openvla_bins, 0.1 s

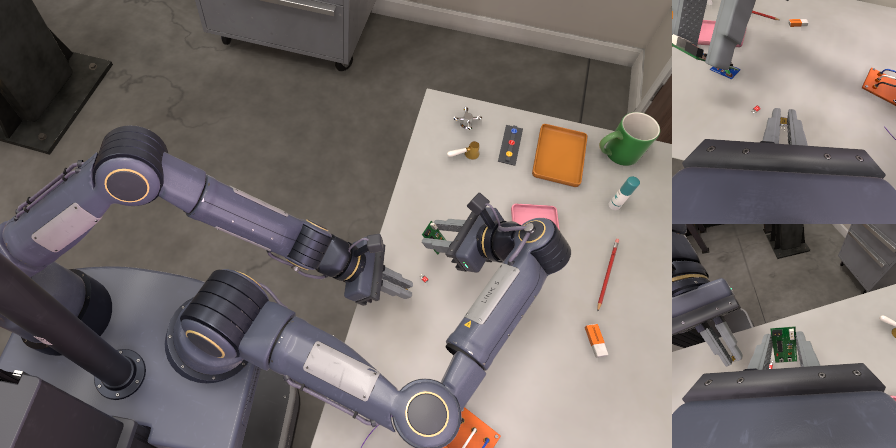R 185 19 1052, -60 -7 80, 55 -76 35, 34. L 130 122 1068, 80 39 45, -14 86 -49, 10. Camera 1055, -1 -49 -87

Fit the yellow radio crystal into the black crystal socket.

128 128 128 128 128 128 0 125 115 122 124 141 130 18
